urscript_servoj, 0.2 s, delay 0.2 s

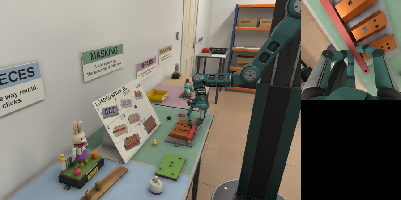R joints 86 20 63 47 -105 58, 215 -357 55, 23 1 -97, -79 -59 -19, 9, tips 0 -6 146, 21 12 152, -7 4 150. Torso joints 811. Base. Camera 1269 -59 601, -82 -46 -36, -49 87 0
servoj([1.5026, 0.3414, 1.0958, 0.8135, -1.8242, 1.0136])
rq_move(240)
set_thumb([0.000, -0.006, 0.146])
set_index([0.021, 0.012, 0.152])
set_middle([-0.007, 0.004, 0.150])
set_torso([0.811])
set_base([0.000, 0.000, 0.0000])

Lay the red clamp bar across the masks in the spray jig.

servoj([1.5024, 0.3417, 1.0869, 0.8132, -1.8173, 1.0062])
rq_move(255)
set_thumb([0.000, 0.001, 0.142])
set_index([-0.007, -0.004, 0.136])
set_middle([0.016, -0.009, 0.133])
set_base([0.000, 0.000, 0.0001])
